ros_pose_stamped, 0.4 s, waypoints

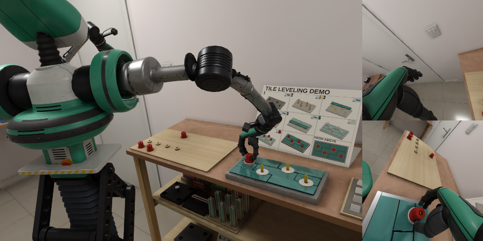R 225 -601 914, 0 0 -100, 78 63 0, 37, tips 15 21 124, 24 73 125, 7 73 125, -10 40 65, -22 39 59. L 548 60 1294, 0 0 -100, -100 0 0, 96, tips 15 12 123, 21 -106 124, 4 -106 125, -13 -107 122, -28 -104 102. Base. Camera -705 -555 1412, 92 21 -33, 18 -97 -13
right_pose: {position: {x: 0.2247, y: -0.6013, z: 0.9145}, orientation: {x: 0.429, y: 0.903, z: 0.000, w: 0.001}}
right_gripper: {position: 0.0372}
right_thumb: {thumb_x: 0.0146, thumb_y: 0.0206, thumb_z: 0.1241}
right_index: {index_x: 0.0238, index_y: 0.0728, index_z: 0.1250}
right_middle: {middle_x: 0.0068, middle_y: 0.0728, middle_z: 0.1251}
right_ring: {ring_x: -0.0097, ring_y: 0.0400, ring_z: 0.0652}
right_little: {little_x: -0.0216, little_y: 0.0391, little_z: 0.0591}
left_pose: {position: {x: 0.5482, y: 0.0601, z: 1.2944}, orientation: {x: 0.707, y: -0.707, z: 0.000, w: 0.001}}
left_gripper: {position: 0.0960}
left_thumb: {thumb_x: 0.0151, thumb_y: 0.0120, thumb_z: 0.1231}
left_index: {index_x: 0.0211, index_y: -0.1057, index_z: 0.1242}
left_middle: {middle_x: 0.0040, middle_y: -0.1062, middle_z: 0.1253}
left_ring: {ring_x: -0.0125, ring_y: -0.1069, ring_z: 0.1215}
left_little: {little_x: -0.0281, little_y: -0.1044, little_z: 0.1022}
base: {forward: 0.0000, left: 0.0000, turn_left: 0.000}

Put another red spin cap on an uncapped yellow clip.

right_pose: {position: {x: 0.2664, y: -0.5588, z: 0.9555}, orientation: {x: 0.420, y: 0.908, z: 0.000, w: 0.002}}
right_gripper: {position: 0.0374}
right_thumb: {thumb_x: 0.0147, thumb_y: 0.0207, thumb_z: 0.1241}
right_index: {index_x: 0.0239, index_y: 0.0733, index_z: 0.1251}
right_ring: {ring_x: -0.0098, ring_y: 0.0401, ring_z: 0.0654}
right_little: {little_x: -0.0214, little_y: 0.0391, little_z: 0.0591}
left_pose: {position: {x: 0.5481, y: 0.0605, z: 1.2947}, orientation: {x: 0.707, y: -0.707, z: 0.000, w: 0.001}}
base: {forward: 0.0002, left: 0.0000, turn_left: 0.000}
